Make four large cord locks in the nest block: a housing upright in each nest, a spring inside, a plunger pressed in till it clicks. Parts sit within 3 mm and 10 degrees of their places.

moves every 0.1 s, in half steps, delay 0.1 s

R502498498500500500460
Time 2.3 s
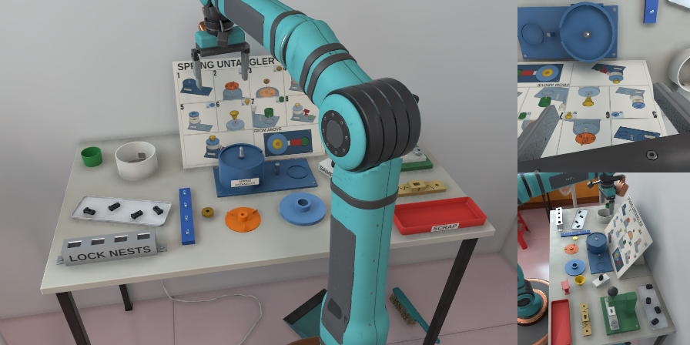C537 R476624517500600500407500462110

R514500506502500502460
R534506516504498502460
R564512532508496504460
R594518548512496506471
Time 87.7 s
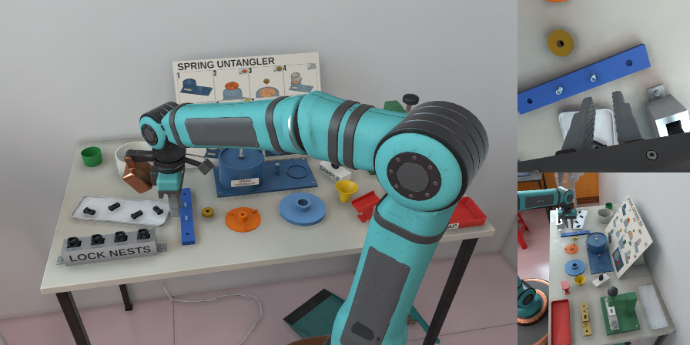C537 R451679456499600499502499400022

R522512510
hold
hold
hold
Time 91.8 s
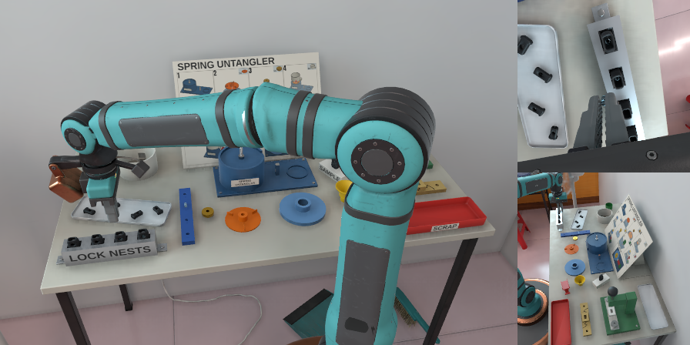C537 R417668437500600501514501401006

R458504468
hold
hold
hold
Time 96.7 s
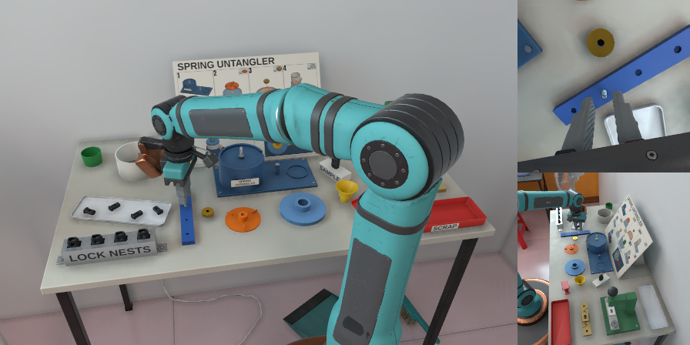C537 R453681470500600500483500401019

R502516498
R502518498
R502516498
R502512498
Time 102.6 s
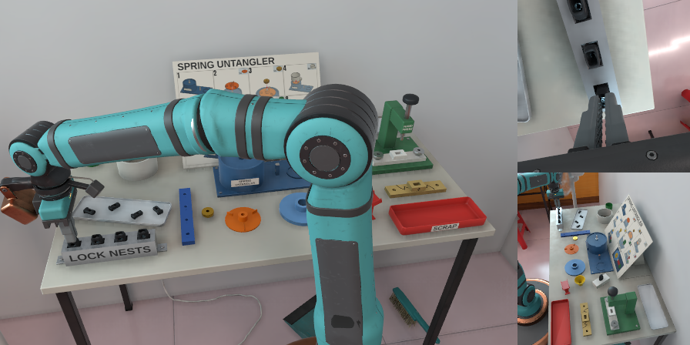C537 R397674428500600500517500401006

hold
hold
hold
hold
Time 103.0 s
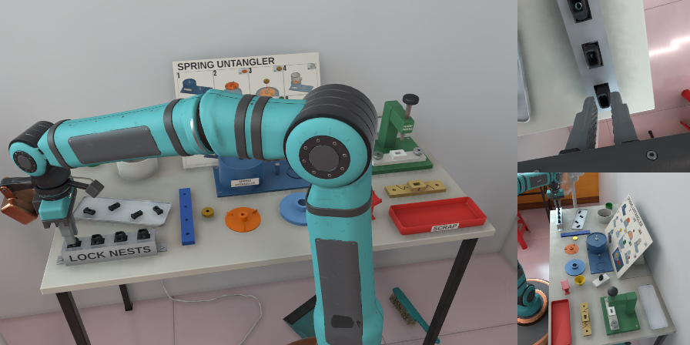C537 R397674429500600500517500401017

hold
hold
R504482500500500502504
R508468502500502504500
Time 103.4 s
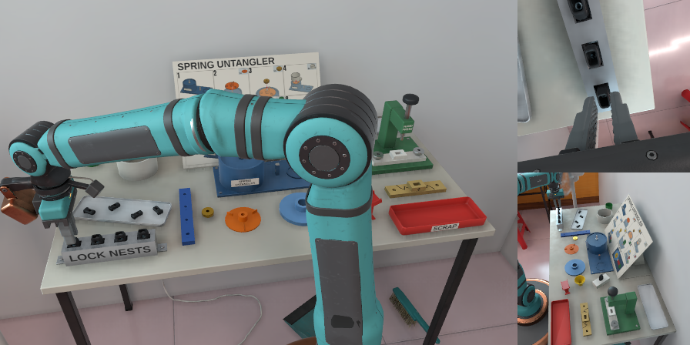C537 R397674429500600500517500401020

R518460516500512510500
R530464532498522518500
R548476552498536526500
R562488568500548534500
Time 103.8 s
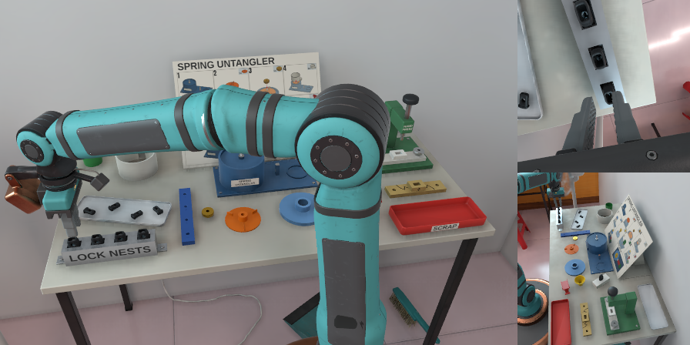C537 R401669432493600500508500400021

R578500580504558542500
R590514588508566548500
R602528596512574554500
R608538600518578554500
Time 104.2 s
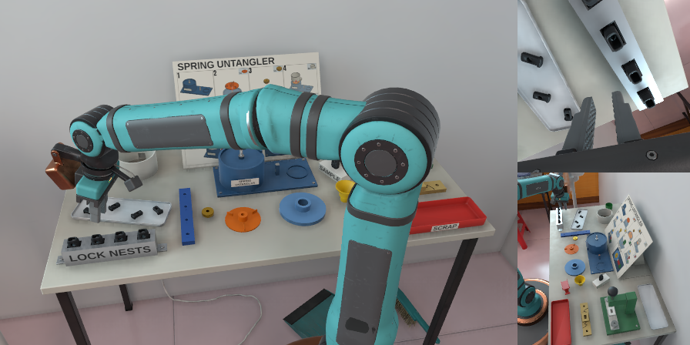C537 R413671445472596508476501403021

R610542596522576552500
R604540588526570546500
R592536576526560538500
R578530562524552530500
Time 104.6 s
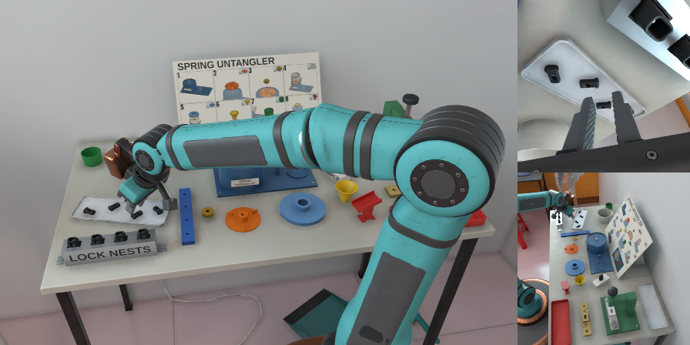C537 R428677459456584532441500419021

R560524548520540522500
R544518534516530516500
R528510520
hold
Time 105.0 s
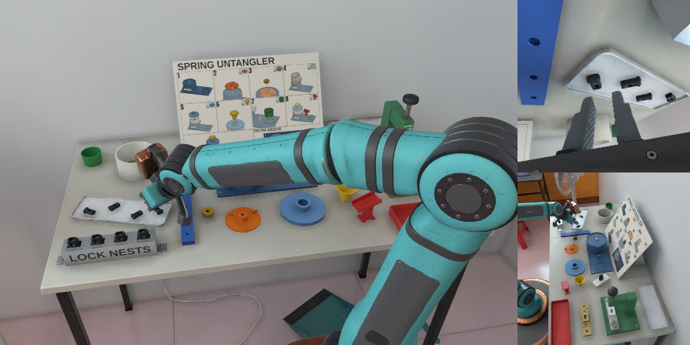C537 R436680466455576547428500431021

hold
hold
hold
hold
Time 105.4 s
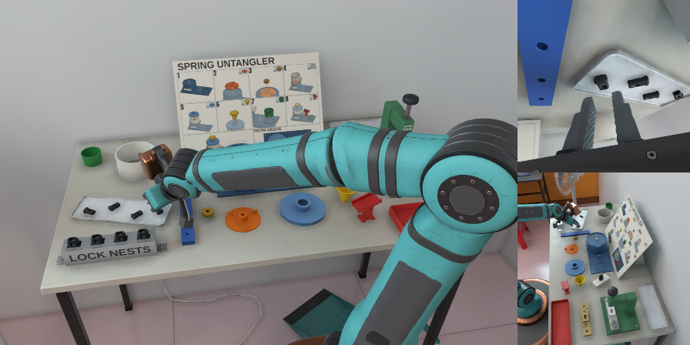C537 R437681466456575548427500432021

R500506500
R498514502500498500500
R498522502
R496526502500496500500
R498524500
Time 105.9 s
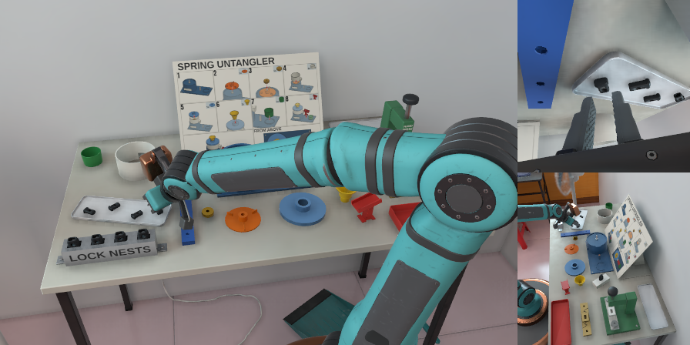C537 R436683467455576548427500432021

R500518500
R500510498
R502504498
hold
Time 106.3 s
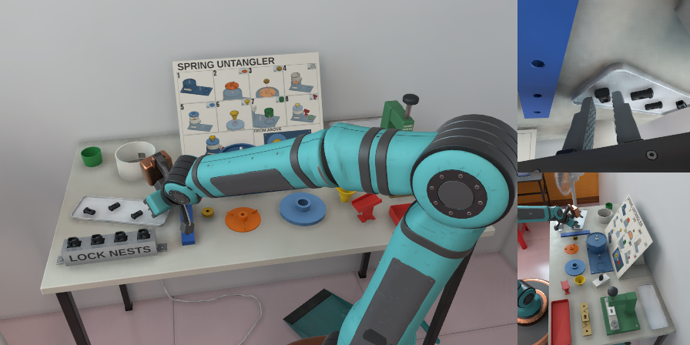C537 R436686467455576547428500431021

hold
hold
R500498500500500502495
hold
hold
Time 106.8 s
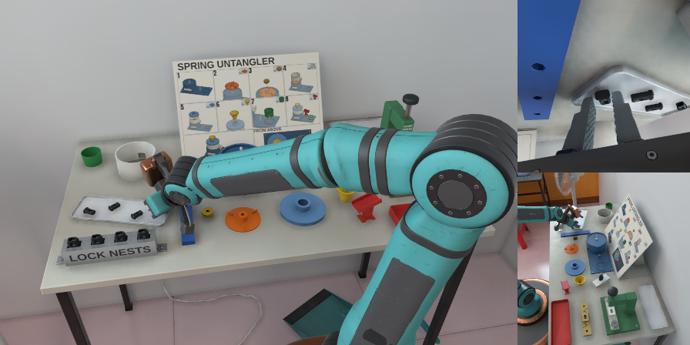C537 R436686467455575547428500431016

R502498498500500500495
hold
R502498498500500500495
R502498498500500500504
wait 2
R500482498
R500468498
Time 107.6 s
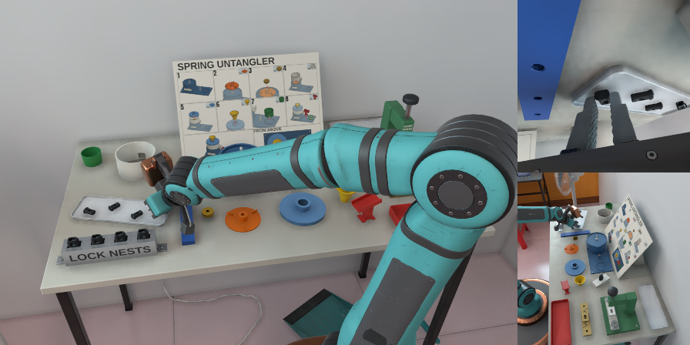C537 R436686467454575547428500431016

R500450496498502498500
R502444494494504494500
R502442486482510484500
R502444476470516474500
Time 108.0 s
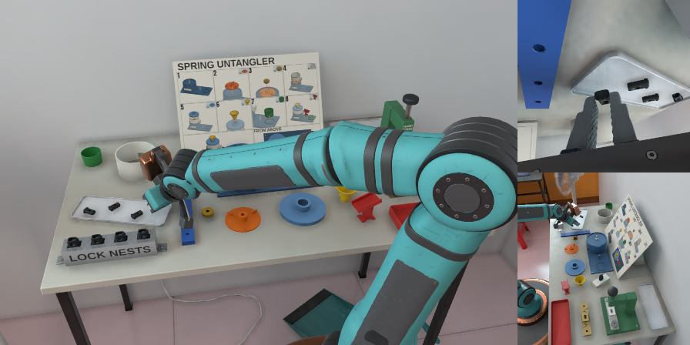C537 R436681466455576547427500431016

R504450462452522460500
R504454448438528452500
R504456436422534446500
R502460424412538442500
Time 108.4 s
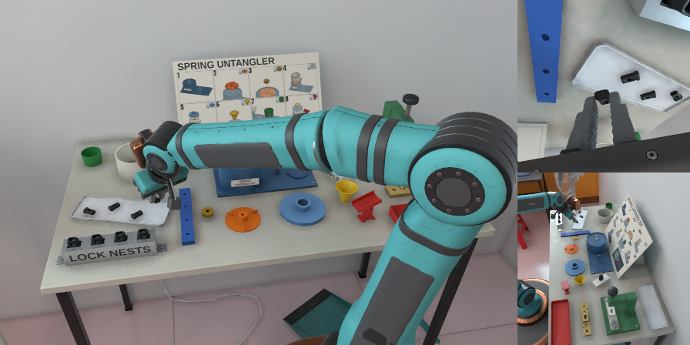C537 R437673461477592531420499441016

R500460418402540444500
R496462414396540446500
R494468418396540454500
R492474424400538460500
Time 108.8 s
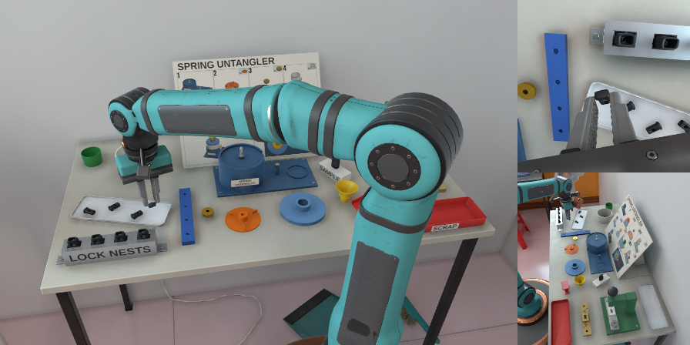C537 R436668451503600491410499457016

R492486434410534470500
R492494444422530476500
R494502458440524484500
R494506470456518490500
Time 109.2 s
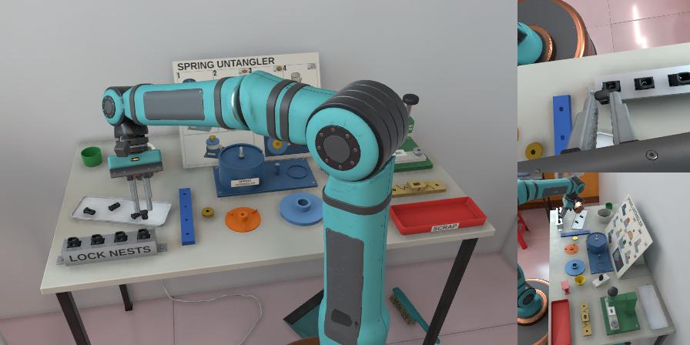C537 R435666439514580441403500476016

R498504480472510494500
hold
hold
R502498498498502500500
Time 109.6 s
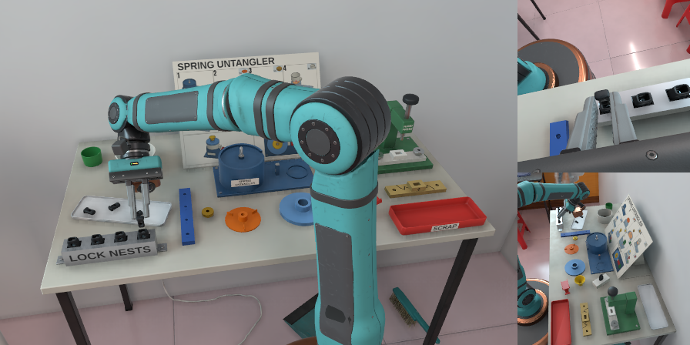C537 R434667436513569429402500482016

hold
hold
R502504502
R502512502500500498500
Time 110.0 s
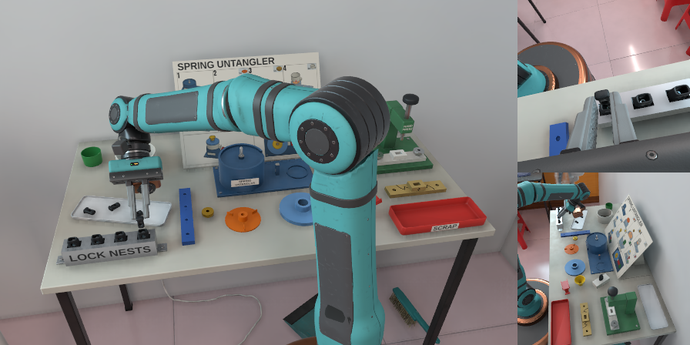C537 R434667436513569428402500483016

R502516502
R502518500
R502518500
R504518500
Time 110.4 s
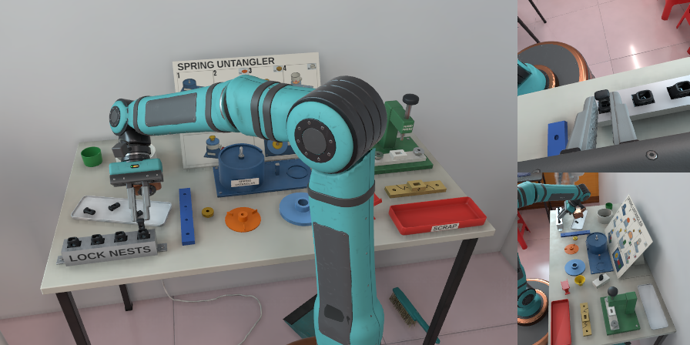C537 R434669437513568428402501483016

R502518500
R502516498
R502514498
R502512498
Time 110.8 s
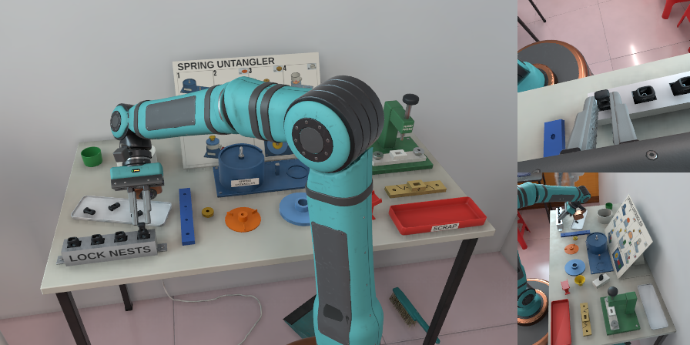C537 R434672437513568428402501483016

hold
hold
hold
hold
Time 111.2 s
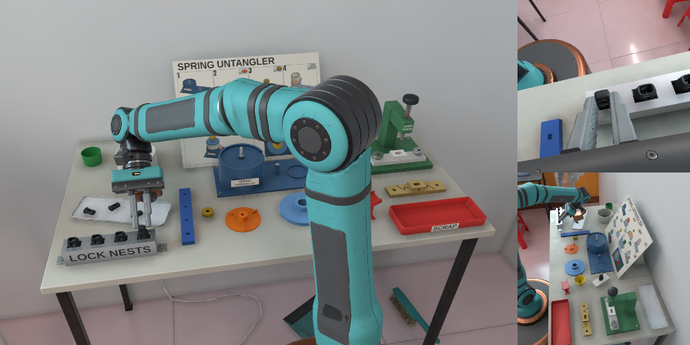C537 R434674437513568428402501483016

R502498500500500500510
R502498500500500500509
hold
hold
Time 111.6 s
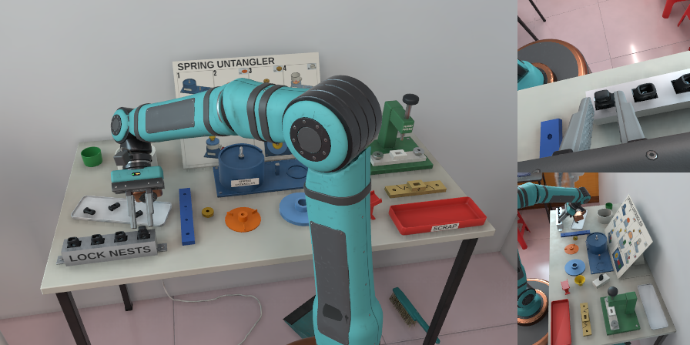C537 R434674437513568428402501483025

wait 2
R502484508
R500474516
R496464526504504502500
R492466530510508502500
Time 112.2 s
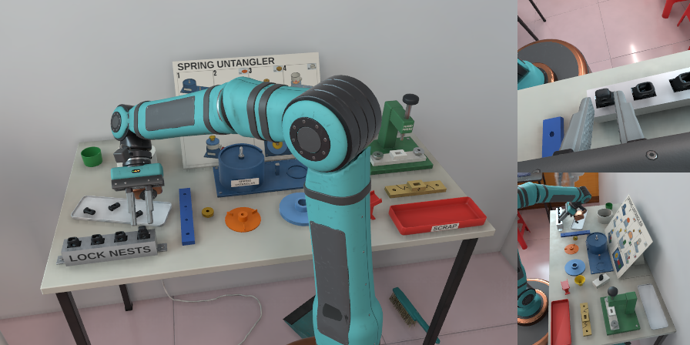C537 R434671439513569428401501483025

R486478530524518504500
R482494530540528504500
R476510534560540504500
R472522540576548500500
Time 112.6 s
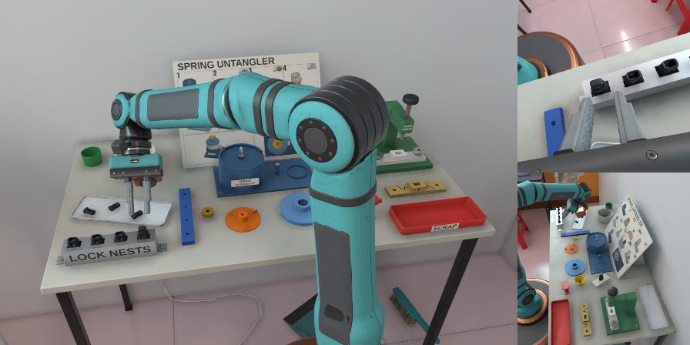C537 R431669443506577437400501492025

R468528546588556494500
R468530552596560488500
R470530556598564480500
R474528556598564474500
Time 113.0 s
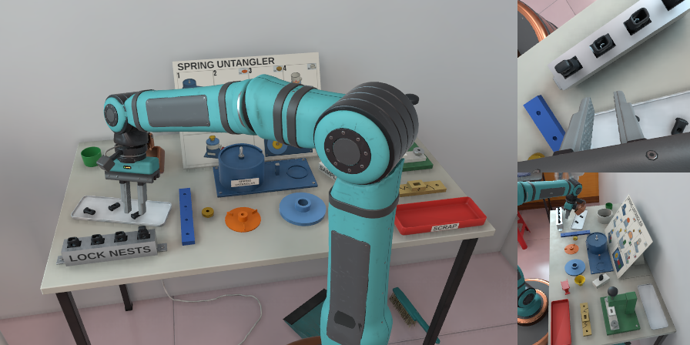C537 R426675451498598481403503525025

R476526552594562468500
R480524546586558464500
R484520540574550462500
R488516532562542464500
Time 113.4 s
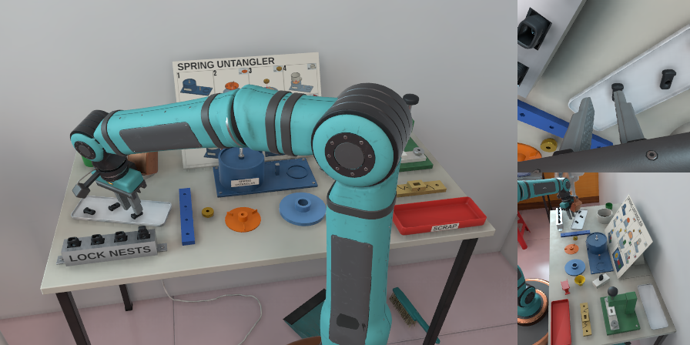C537 R424678458514597520415502552025

R492512524546532470500
R496508516534524476500
R498504510520516486500
hold
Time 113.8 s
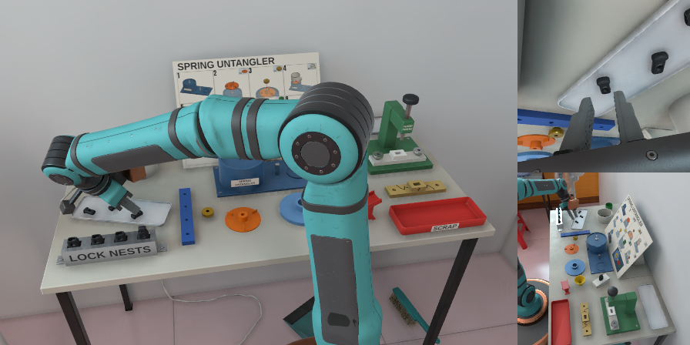C537 R422681461534586538425500566025

R502498502504504496500
hold
hold
hold
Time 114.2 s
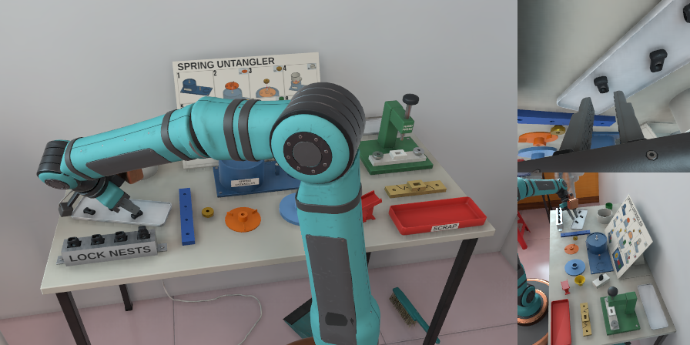C537 R422681462537584540427500568025

R504506500500500500497
R506516502
R508526504
R508528506
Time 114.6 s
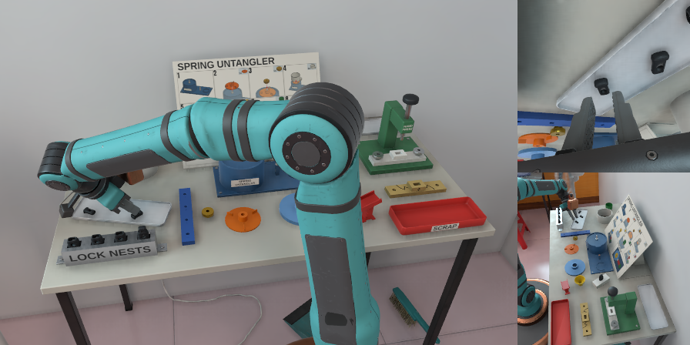C537 R422683462537584540427500568022

R508526504500498500500
R506520502
hold
hold
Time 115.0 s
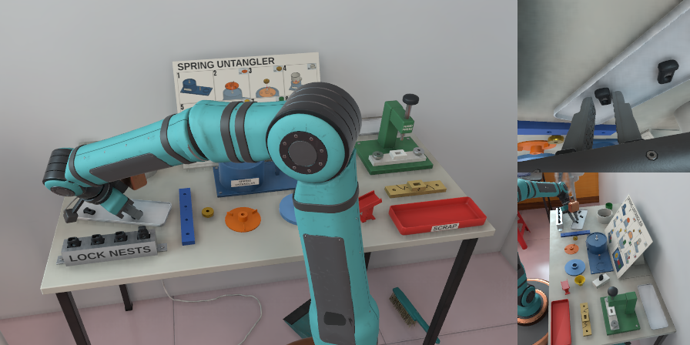C537 R423687463537584540427500568022

hold
hold
R502498500500500500495
hold
R502498500500500500495
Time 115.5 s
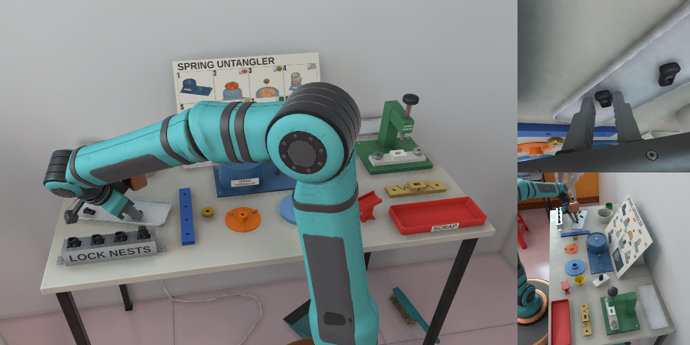C537 R423687463537584540427500568017

hold
R502498498500500502495
R502498498500500502504
hold
hold
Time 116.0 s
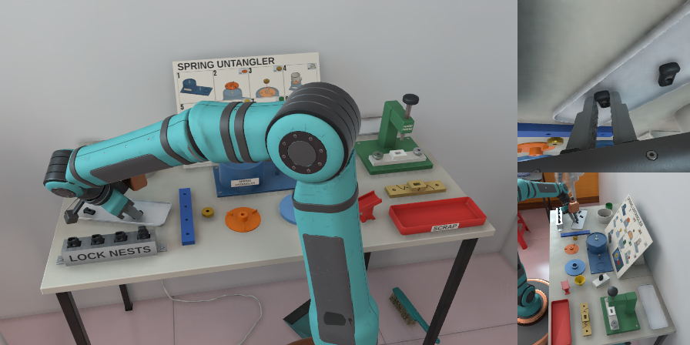C537 R423687463537584540427500568016

R502482500
R502466498
R502448496498498502500
R500440492492494508500
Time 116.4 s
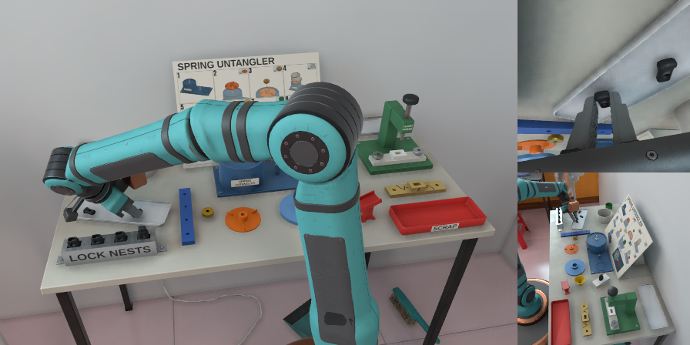C537 R423685463537584540426500568016

R498442484480486516500
R496446472466474528500
R492454458448462538500
R490460444432454546500
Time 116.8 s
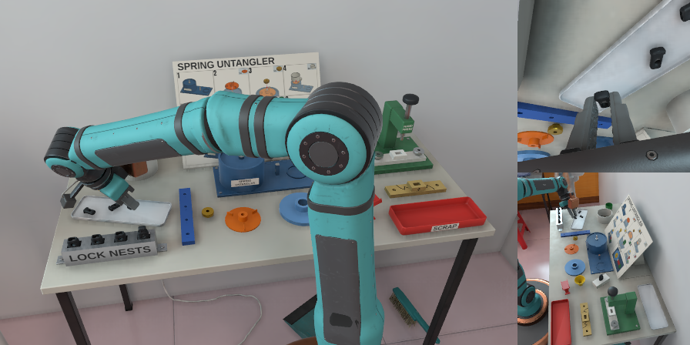C537 R422676459524592530420501560016

R488464432416446548500
R490466426406442548500
R492466424398438542500
R496464426394438536500
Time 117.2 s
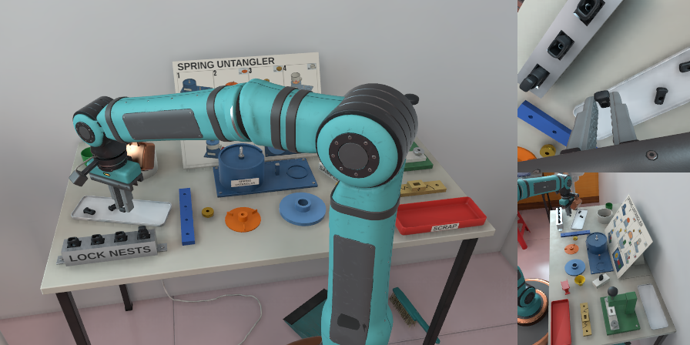C537 R421672450501600495407502537016

R498464432392438526500
R502466438396440516500
R506474446406446508500
R510486452420452502500
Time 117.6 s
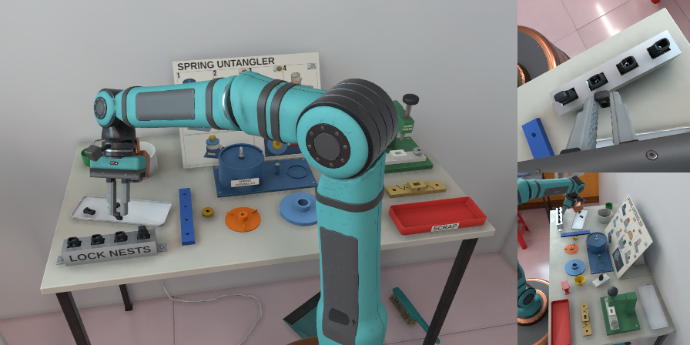C537 R420668440498583445400501505016

R510496460438462498500
R510502470454472496500
R508504482470482496500
R506502490484492498500
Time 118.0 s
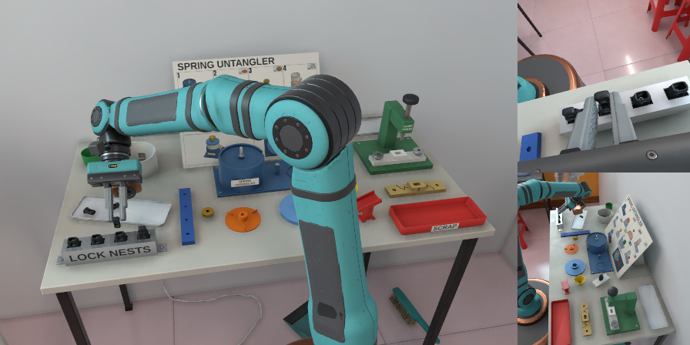C537 R421667434512561422401500485016

hold
hold
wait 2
R502504500
R504510500500498498500
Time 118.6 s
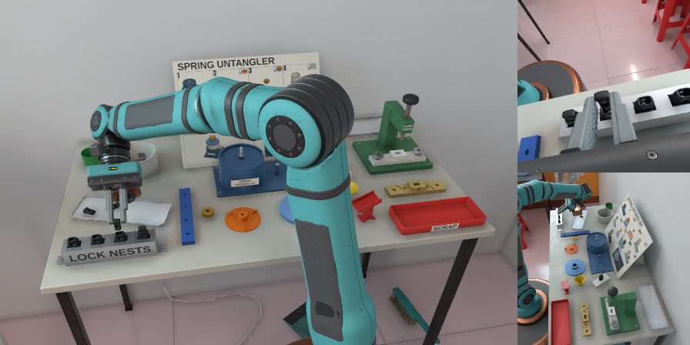C537 R422668434514557419401500483016

R504514500
R502516500
R502516500
R502514498
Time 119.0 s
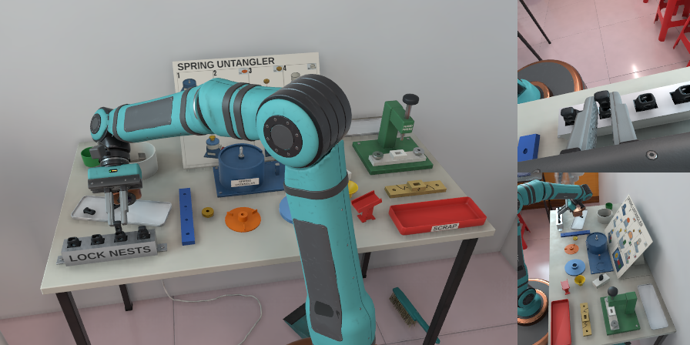C537 R422669434515557419402501482016

R502512498
R502508498
hold
R502502500
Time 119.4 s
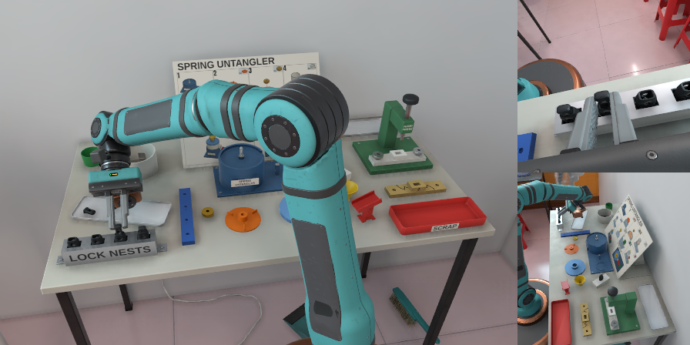C537 R422672434515557419402501482016

hold
hold
hold
hold
R504496498500500500510
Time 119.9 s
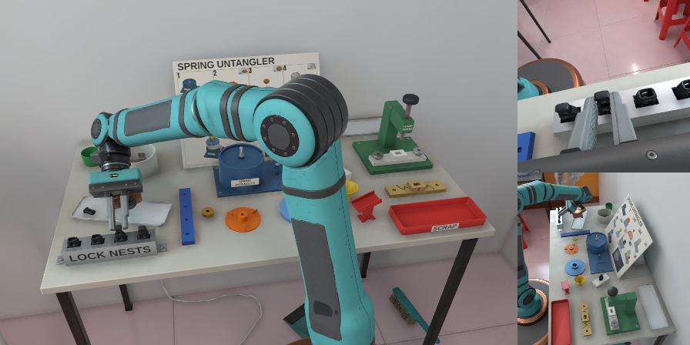C537 R422672434515557419402501482016

R504496498500500500509
hold
R502498500
hold
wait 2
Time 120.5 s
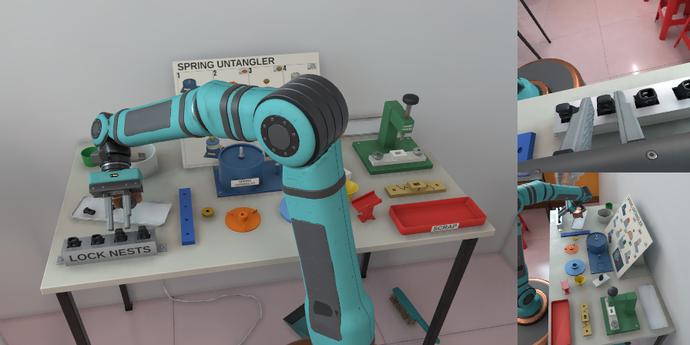C537 R422672434515557419402501482025

R500486508
R500474516
R496464526504502502500
R494460534508506502500
R486468540522512504500
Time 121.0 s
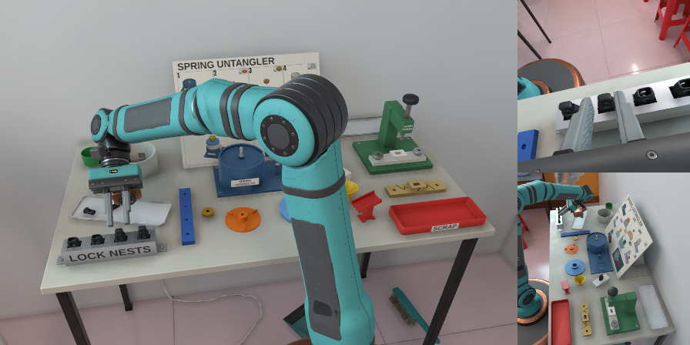C537 R421669436515558420402501483025

R480480546538520504500
R472500550558530504500
R466512556574538504500
R462526560588546500500
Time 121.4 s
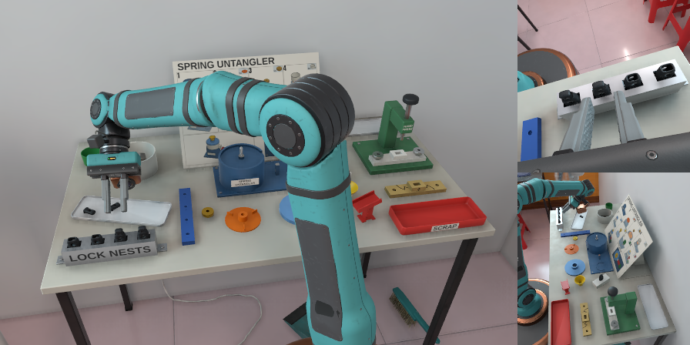C537 R419667442508569428400502491025

R462534564598550494500
R464538566602554488500
R466538568604554482500
R468534566604554474500
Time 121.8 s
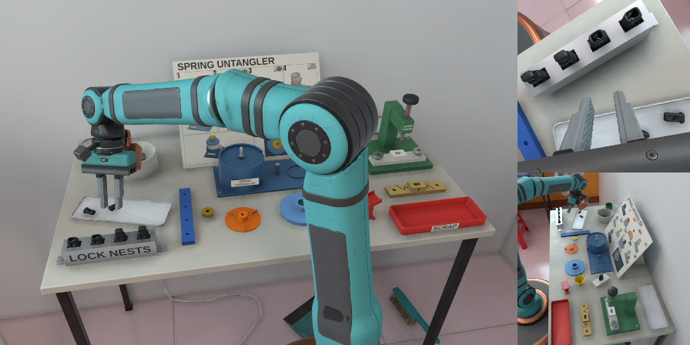C537 R413672452498594467401503516025

R470532564602552468500
R474528558596550462500
R478524552588546460500
R484518542576540462500
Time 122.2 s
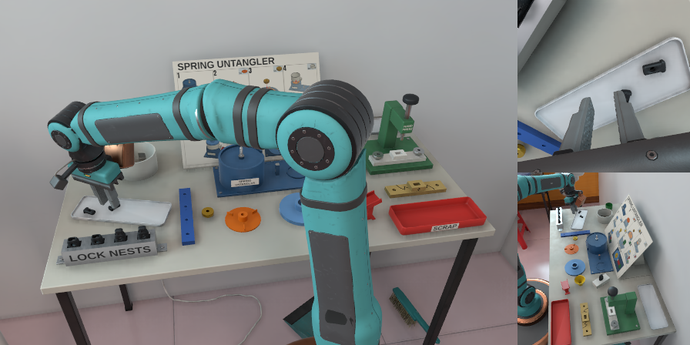C537 R409678461511598517410503544025

R486514534562534464500
R492508526548528470500
R494506518534520476500
R498502510522514484500
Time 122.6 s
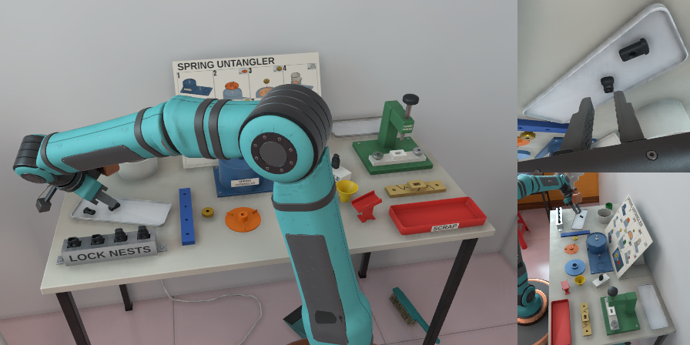C537 R406681468537581546422500563025

R500500504
hold
hold
R502498500500500500500
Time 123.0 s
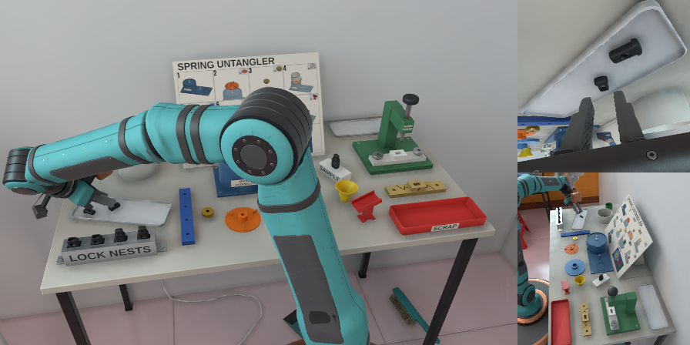C537 R406681469544575550425500566025

hold
hold
R504506500
R504516502
R506524504
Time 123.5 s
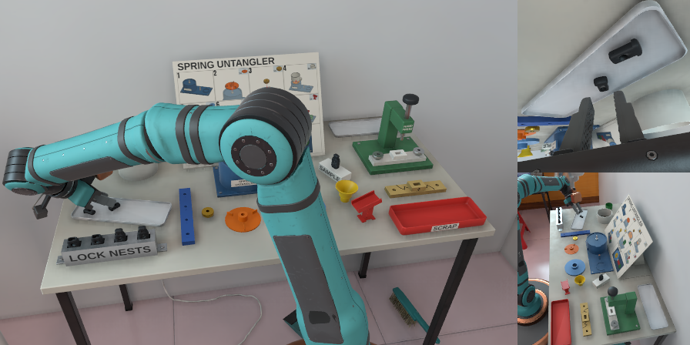C537 R406682469543575549425500566025

R504526504
R504522502
R502518500
hold
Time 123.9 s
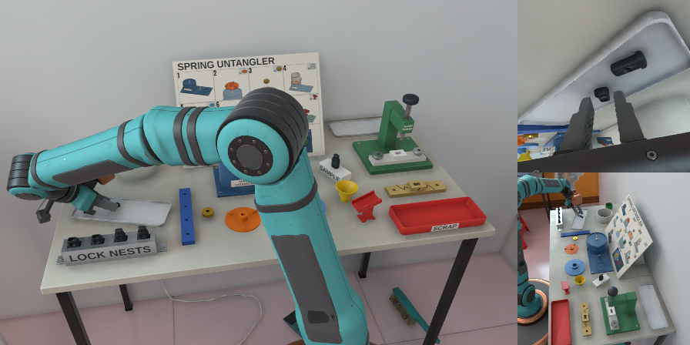C537 R406686470544575549425500566025

hold
hold
hold
R502498498500498500495
hold
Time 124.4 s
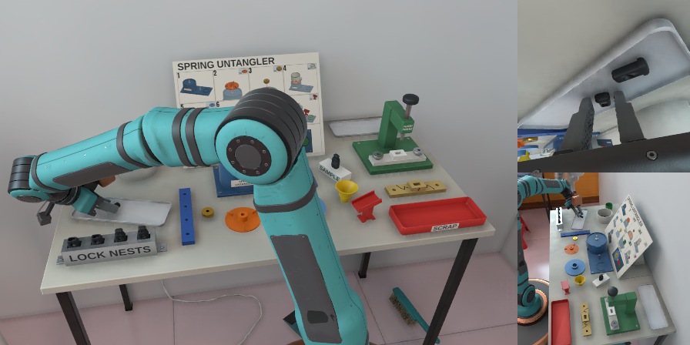C537 R406687470544575549425500566025

hold
R504496500500500500495
hold
R502496500500500502495
